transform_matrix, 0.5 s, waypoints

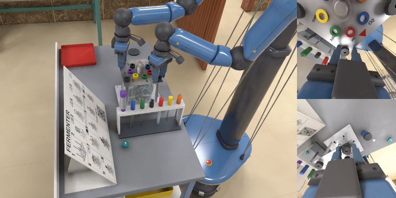R 613 -63 198, 0 -1 -100, -38 -93 1, 37. L 473 65 200, 0 1 -100, -86 -51 0, 36. Base. Camera 778 896 959, -21 -66 -72, -97 24 7
right matrix: 0.925 -0.380 0.005 0.613 -0.380 -0.925 -0.008 -0.063 0.007 0.006 -1.000 0.198; gripper: 0.037
left matrix: 0.508 -0.861 0.001 0.473 -0.861 -0.508 0.006 0.065 -0.004 -0.004 -1.000 0.200; gripper: 0.036
base: 0.000 0.000 0.000

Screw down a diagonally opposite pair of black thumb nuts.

right matrix: 0.759 0.651 0.002 0.612 0.651 -0.759 -0.006 -0.064 -0.002 0.006 -1.000 0.198
left matrix: 0.998 0.067 -0.003 0.472 0.067 -0.998 0.002 0.065 -0.003 -0.002 -1.000 0.200
